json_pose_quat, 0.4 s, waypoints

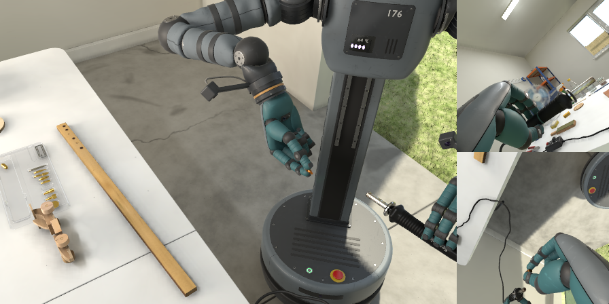R 470 -106 218, 72 69 -9, -13 0 -99, 0, tips 16 39 125, 17 57 126, 6 45 64, -10 43 57, -22 41 52. L 576 95 219, 69 -44 -57, -45 37 -82, 15, tips 15 -30 124, 21 -61 125, 4 -60 125, -12 -59 122, -28 -57 109. Camera 1064 -104 771, -73 -17 -67, -22 98 0
{"right": {"position": [0.470, -0.106, 0.218], "rotation": [0.631, -0.666, 0.321, -0.234], "gripper": 0.000, "thumb": [0.016, 0.039, 0.125], "index": [0.017, 0.057, 0.126], "middle": [0.006, 0.045, 0.064], "ring": [-0.010, 0.043, 0.057], "little": [-0.022, 0.041, 0.052]}, "left": {"position": [0.576, 0.095, 0.219], "rotation": [0.236, -0.400, 0.792, -0.396], "gripper": 0.015, "thumb": [0.015, -0.030, 0.124], "index": [0.021, -0.061, 0.125], "middle": [0.004, -0.060, 0.125], "ring": [-0.012, -0.059, 0.122], "little": [-0.028, -0.057, 0.109]}}

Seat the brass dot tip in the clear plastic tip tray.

{"right": {"position": [0.459, -0.210, 0.227], "rotation": [0.582, -0.583, 0.540, -0.173], "thumb": [0.017, 0.048, 0.122], "index": [0.018, 0.048, 0.123], "ring": [-0.011, 0.042, 0.057], "little": [-0.021, 0.041, 0.053]}, "left": {"rotation": [0.236, -0.401, 0.791, -0.396], "gripper": 0.001, "thumb": [0.017, -0.050, 0.117], "index": [0.020, -0.049, 0.121], "middle": [0.004, -0.056, 0.123], "ring": [-0.012, -0.057, 0.122]}}
